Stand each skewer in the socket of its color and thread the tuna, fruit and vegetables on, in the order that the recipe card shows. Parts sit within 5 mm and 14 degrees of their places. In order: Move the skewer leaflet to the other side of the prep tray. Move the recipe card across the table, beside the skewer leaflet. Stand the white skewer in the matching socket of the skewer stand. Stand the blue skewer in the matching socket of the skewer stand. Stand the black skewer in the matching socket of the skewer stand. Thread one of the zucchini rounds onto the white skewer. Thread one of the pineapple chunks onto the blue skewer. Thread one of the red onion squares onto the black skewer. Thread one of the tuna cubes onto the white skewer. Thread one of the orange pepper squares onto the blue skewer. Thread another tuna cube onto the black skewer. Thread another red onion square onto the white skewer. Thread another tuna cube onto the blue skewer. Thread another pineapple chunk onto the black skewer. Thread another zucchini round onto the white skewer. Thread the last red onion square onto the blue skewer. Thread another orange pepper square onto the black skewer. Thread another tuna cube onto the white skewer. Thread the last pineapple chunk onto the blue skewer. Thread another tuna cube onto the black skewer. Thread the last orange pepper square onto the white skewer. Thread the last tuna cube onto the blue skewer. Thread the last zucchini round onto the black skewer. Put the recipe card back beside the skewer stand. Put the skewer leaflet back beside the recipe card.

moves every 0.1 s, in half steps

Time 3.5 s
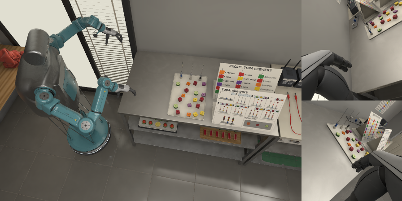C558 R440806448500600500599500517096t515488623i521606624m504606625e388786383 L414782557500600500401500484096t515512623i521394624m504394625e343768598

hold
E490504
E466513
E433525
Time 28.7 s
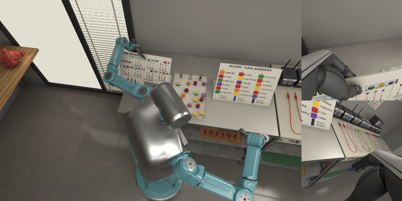C558 R640806354500600500592500540096t515488623i521606624m504606625e594785281 L472799532559567456482458411002t516465624i521449626m506447623e420777464

Lt500504500i500490501m500494501
Lt500510500i500487498m499488502
Lt500514500i500481499m499484501
Lt499510500i500488498m499486501
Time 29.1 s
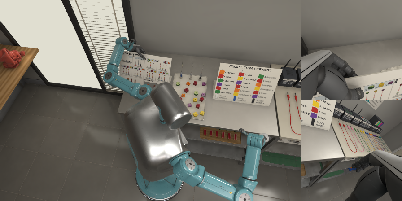C558 R640806354500600500592500540096t515488623i521606624m504606625e594785281 L472799532559567456482458411028t516476625i521433626m505433625e420777464

Li500490500m499492501
Lm499497500
hold
hold
L500498500
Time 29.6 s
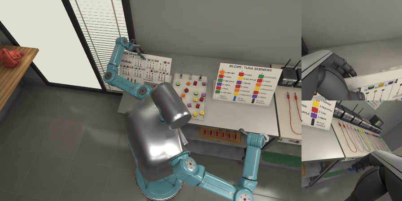C558 R640806354500600500592500540096t515488623i521606624m504606625e594785281 L472799532559567456482458411036t515479625i521428626m504428625e420777464

L502492505
L504482511
L504464520
L507446528
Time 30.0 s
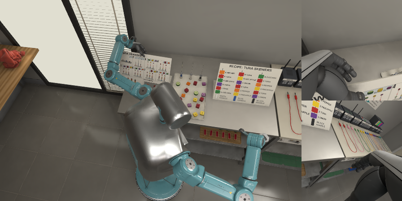C558 R640806354500600500592500540096t515488623i521606624m504606625e594785281 L473794535559567456482458411036t515479625i521428626m504428625e422775467

L506428525
L505420518
L502426510
L501442503
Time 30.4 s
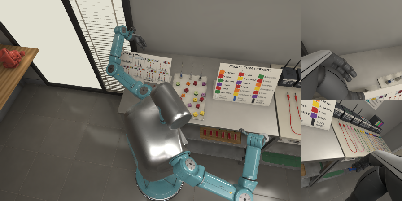C558 R640806354500600500592500540096t515488623i521606624m504606625e594785281 L474778538559567456482458411036t515479625i521428626m504428625e427768473

L500466500
hold
hold
hold
B500500501
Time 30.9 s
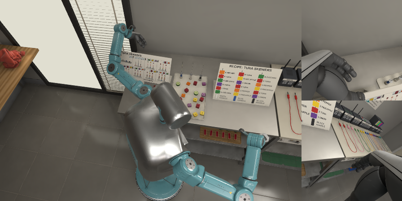C558 R640806355500600500592500540096t515488623i521606624m504606625e594785281 L473776538559567456482458411036t515479625i521428626m504428625e428766474

B500498506
B500496513
L501500498 B501494519
B502493525
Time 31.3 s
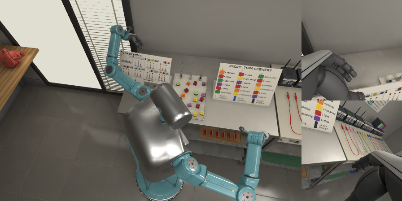C558 R641806359500600500590500544096t515488623i521606624m504606625e598785284 L467776535561567459486458410036t515479625i521428626m504428625e424766471

B502491532
B502489538
B502487543
B502485548
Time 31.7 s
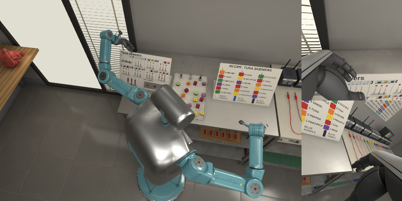C558 R643806371500600500585500553096t515488623i521606624m504606625e609785292 L451776528565567465495458409036t515479625i521428626m504428625e415766458

B503484554
B504483559
B504482563
B504480567
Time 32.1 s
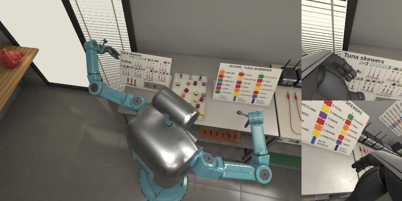C558 R643806395500600500572500569096t515488623i521606624m504606625e623785308 L423776509571567479514458410036t515479625i521428626m504428625e403766437

B504479571
B505478575
B505478577
B505477579
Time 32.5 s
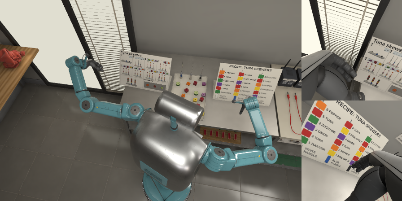C558 R637806421500600500554500584096t515488623i521606624m504606625e638785332 L396776481574567496534458416036t515479625i521428626m504428625e394766407

B505477581
B505476582
B505476583
B505476583
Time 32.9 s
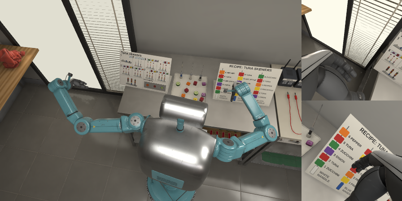C558 R623806447500600500531500595096t515488623i521606624m504606625e647785361 L375776444572567515554458427036t515479625i521428626m504428625e392766372

B506476583
B506476582
B505476581
B505477579
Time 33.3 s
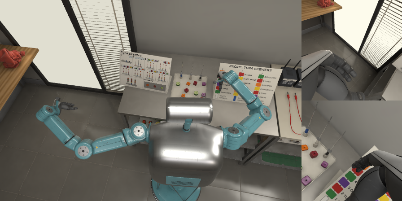C558 R606806467500600500509500600096t515488623i521606624m504606625e648785391 L365776409567567531569458441036t515479625i521428626m504428625e399766338

B505478576
B504479573
L500500502 B504479570
B504480567
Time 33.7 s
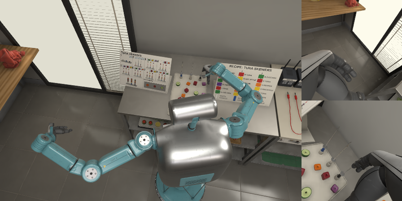C558 R582806483501600500484500599096t515488623i521606624m504606625e643785418 L364776367557567547582458460036t515479625i521428626m504428625e412766310

B504482563
B503483558
B503484553
B503486548
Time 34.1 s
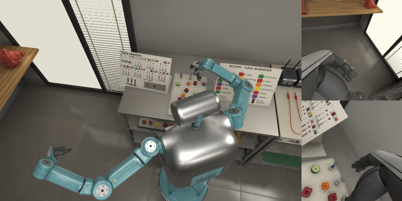C558 R564806491501600500467500594096t515488623i521606624m504606625e635785439 L369776339548567556587458475036t515479625i521428626m504428625e427766290

B502488543
B502489537
B502491531
B501493524
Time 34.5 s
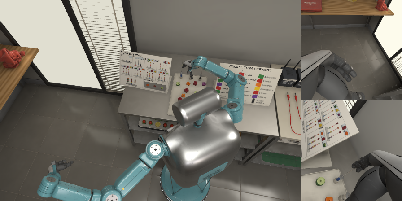C558 R552806495500600500457500590096t515488623i521606624m504606625e627785451 L374776322542567561589458485036t515479625i521428626m504428625e438766279

B500495518
B500496512
hold
hold
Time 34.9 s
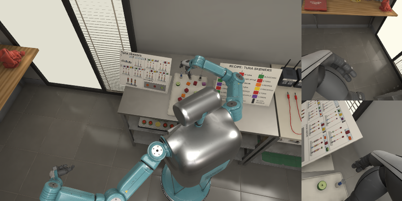C558 R549806495500600500454500589096t515488623i521606624m504606625e625785454 L376776317540567562590458488036t515479625i521428626m504428625e443766275

hold
hold
hold
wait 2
E495499
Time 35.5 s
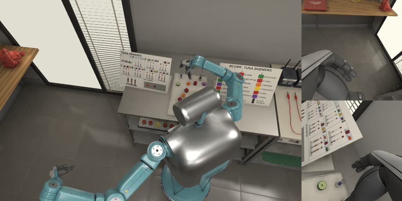C558 R549806495500600500454500589096t515488623i521606624m504606625e625785454 L376776317540567562590458488036t515479625i521428626m504428625e443766275

E477498
E448497
E415496
E386495
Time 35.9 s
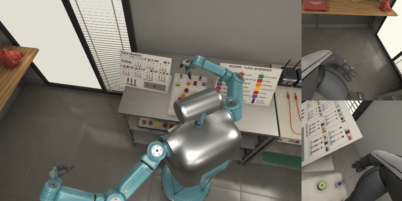C558 R549806495500600500454500589096t515488623i521606624m504606625e625785454 L376776317540567562590458488036t515479625i521428626m504428625e443766275

E365493
E357493
E360493
E377494
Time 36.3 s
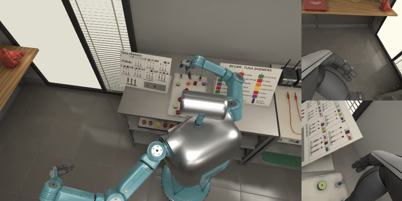C558 R549806495500600500454500589096t515488623i521606624m504606625e625785454 L376776317540567562590458488036t515479625i521428626m504428625e443766275

E403495
E438497
hold
hold
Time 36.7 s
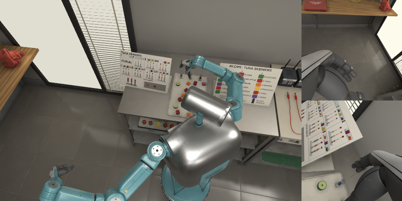C558 R549806495500600500454500589096t515488623i521606624m504606625e625785454 L376776317540567562590458488036t515479625i521428626m504428625e443766275

hold
hold
hold
hold
R513494501498502501500t500501500i500499500m500499500
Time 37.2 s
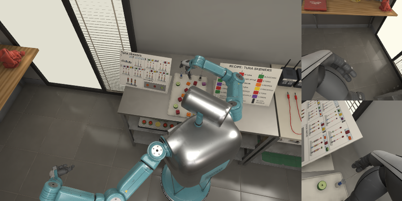C558 R549806495500600500454500589096t515488623i521606624m504606625e625785454 L376776317540567562590458488036t515479625i521428626m504428625e443766275

R533488501496506505500t500506501i500494501m500493500
R560476501493512510500t500511501i500489501m500488500
R583468501489516515500t500515501i500486501m500488500
R598462502487520517500t500513500i500488500m500488500
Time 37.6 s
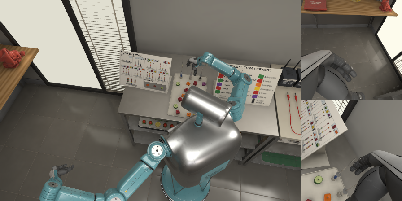C558 R560801495493600496461501592081t515499624i521594626m504595625e635783451 L376776317540567562590458487036t515479625i521428626m504428625e443766275

R606460502485520516500t500512500i500489500m500488500
R606458502486520518500t500513500i500489500m500488500
R606458502486522518500t500506500i500490500m500488500
R607460504486522518500t500504500i500495500m500495500
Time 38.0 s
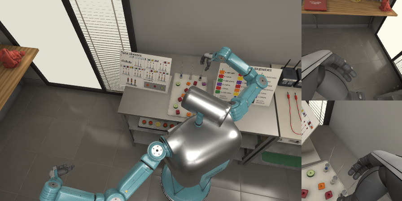C558 R584791495477597487477508597050t515513624i521579626m504579625e653775440 L376776317540567562590458487036t515479625i521428626m504428625e443766275

R607460504486520518500t500503500i500496500m500496500
R607466501486520518500i500498500
R606472499485520516500t500501500e553404419
R607478501487522517500t500508499i500494499m500496499e536414424
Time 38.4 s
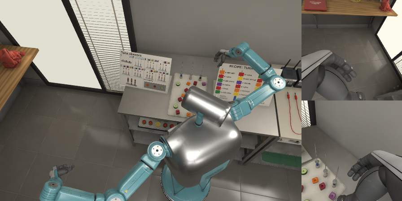C558 R606785495463591481490516598046t515516624i521576626m504577625e666757424 L376776317540567562590458488036t515479625i521428626m504428625e443766275

R611486503487522517500t500501500i500499500m500499500e525434432
R613498502486522518500i500501500
R613506502486520518500t500498500m500502500
R613512502486520518500m500501500
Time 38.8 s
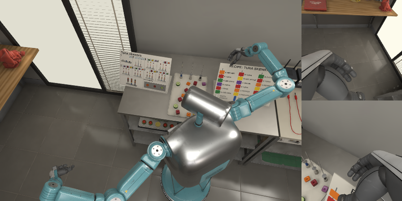C558 R626784496450584480501524597043t515517624i521575625m504576625e670747412 L376776317540567562590458487036t515479625i521428626m504428625e443766275

R612514500486520518500
R613514499486522518500
R612514500487522517500
R607514501486520515500
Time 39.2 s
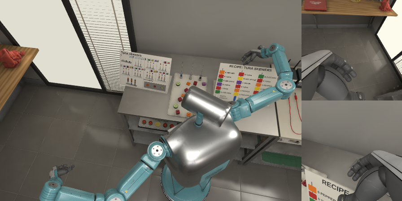C558 R652786496435573482513535593044t515517624i521576625m504576625e671748410 L376776317540567562590458487036t515479625i521428626m504428625e443766275

R597514501488518514500
R574512500490514510500
R549508499492508506500
R522504499497504502500
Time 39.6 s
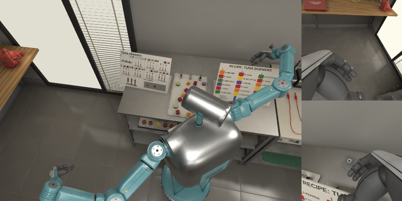C558 R666788496428567483518542589044t515517624i521576625m504576625e669752416 L376776317540567562590458487036t515479625i521428626m504428625e443766275

hold
hold
hold
hold
R495516494
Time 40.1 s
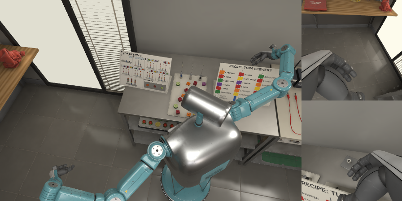C558 R666788496428567483519542589044t515517624i521576625m504576625e669752416 L376776317540567562590458488036t515479625i521428626m504428625e443766275

R488532484
R489542478500498500500
R493542478
R496534481
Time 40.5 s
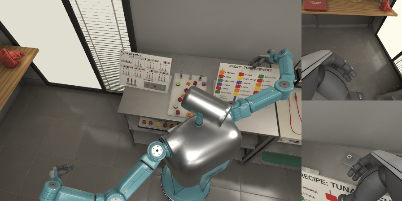C558 R664796492428567483518542589044t515517624i521576625m504576625e671751411 L376776317540567562590458488036t515479625i521428626m504428625e443766275

R498524484
R499512491
R499504498
hold
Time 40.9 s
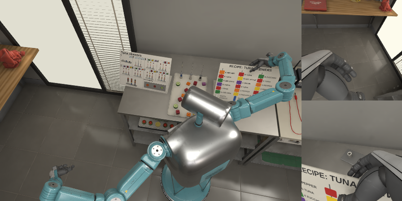C558 R664799490428567483518542589044t515517624i521576625m504576625e672750409 L376776317540567562590458488036t515479625i521428626m504428625e443766275

Rt500503500i500497500m500497500
Rt500505500i500495500m500495500
Ri500495500m500495500
Rt500504500i500495500m500495500
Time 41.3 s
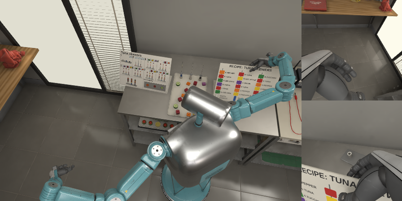C558 R664799490428567483518542589035t515522624i521571625m504571625e672750409 L376776317540567562590458488036t515479625i521428626m504428625e443766275

Rt500503500i500495500m500495500
Rt500503500i500495500m500495500
Rt500503500i500495500m500495500
Rt500504500i500495500m500495500
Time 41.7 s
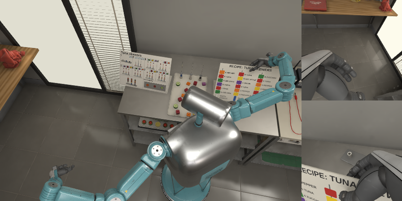C558 R664799490428567483518542589026t515525624i521566625m504566625e672750409 L376776317540567562590458488036t515479625i521428626m504428625e443766275

Rt500504500i500495500m500495500
Rt500504500i500495500m500495500
Rt500504500i500495500m500495500
Rt500504500i500494500m500495500
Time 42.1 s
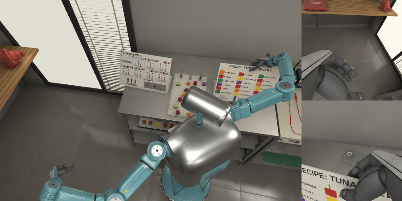C558 R664799490428567483518542589014t516530624i521559626m504559625e672750409 L376776317540567562590458488036t515479625i521428626m504428625e443766275

Rt499504500i500494500m500495500
Rt499504500i500494500m500495500
Rt500504500i500494500m500495500
Rt500505500i500499499m500495500
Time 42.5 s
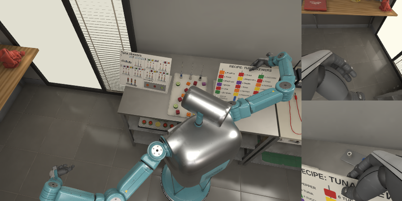C558 R664799490428567483518542589005t515534624i521554626m504554625e672750409 L376776317540567562590458488036t515479625i521428626m504428625e443766275

Rt500505500i500500499
Rt500505500
Rt501507497i500494498m500497498
Rt502520491i499484494m500492495
Rt504532484i498477489m501488493
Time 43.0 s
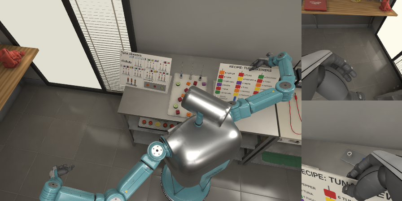C558 R664799490428567482518542589000t515538624i522551625m504551625e672750409 L376776317540567562590458488036t515479625i521428626m504428625e443766275

Rt505535481i496476487m501487492
Rm501488493
hold
hold
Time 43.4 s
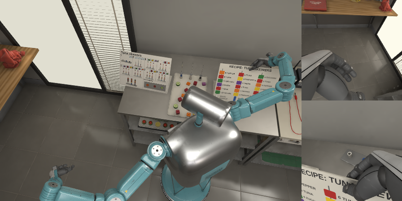C558 R664799490428567483518542589000t515539624i521550625m504550625e672750409 L376776317540567562590458488036t515479625i521428626m504428625e443766275

R502500499i497476487
hold
hold
hold
Re503516498
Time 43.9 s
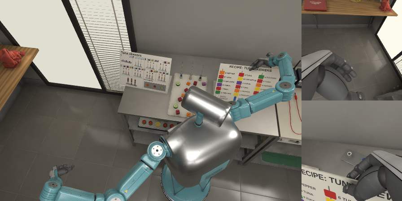C558 R664799490428567483518542589000t515539624i521550625m502550625e672750409 L376776317540567562590458488036t515479625i521428626m504428625e443766275

R500500500e505526496
Re504526499
Re503524498
Re502524496
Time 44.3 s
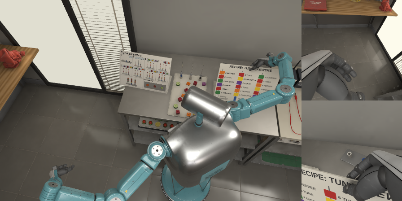C558 R664799490428567483518542589000t515539624i521550625m502550625e673755408 L376776317540567562590458488036t515479625i521428626m504428625e443766275

Re502524499
Re501524502
Re501524502
Re500524500
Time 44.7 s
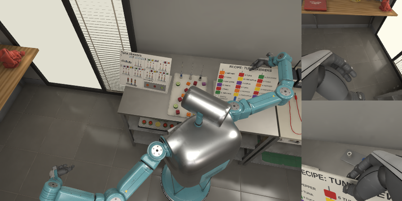C558 R664799490428567483518542589000t515539624i521550625m502550625e673760408 L376776317540567562590458488036t515479625i521428626m504428625e443766275

Re501522504
Re500520503
hold
hold
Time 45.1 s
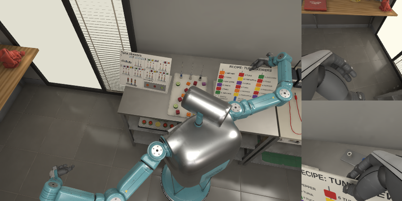C558 R664799490428567483518542589000t515539624i521550625m502550625e673764408 L376776317540567562590458488036t515479625i521428626m504428625e443767275

hold
R500496493
R498492487
R496486474t504534482m503487493
R492480466
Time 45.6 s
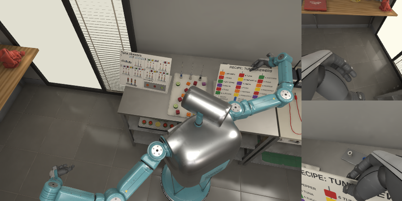C558 R663798487428568483518542589000t515539624i521550625m503550625e674764405 L376776317540567562590458488036t515479625i521428626m504428625e443767275

R492470466
R492460471
R486448478m500487493
R474438482e501502492
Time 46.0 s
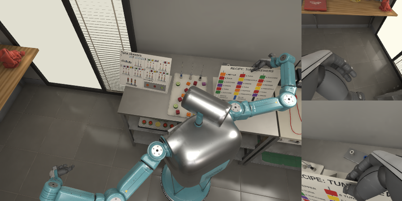C558 R661790481428568483518542589000t514538624i521549625m505551626e675763399 L376776317540567562590458488036t515479625i521428626m504428625e443767275

R449434478498500501500e502498486
R428432469t507535481m503485491e503498480
R416434462
R415434461
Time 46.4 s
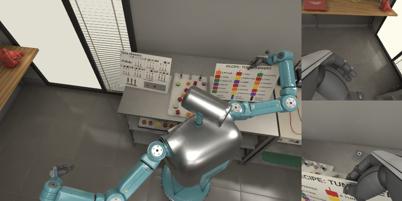C558 R648776475429568483519542589000t513538624i521549625m502551625e676763395 L376776317540567562590458488036t515479625i521428626m504428625e443766275

R413434462498502501500
R416434462
R416434462
R414436464e497496527
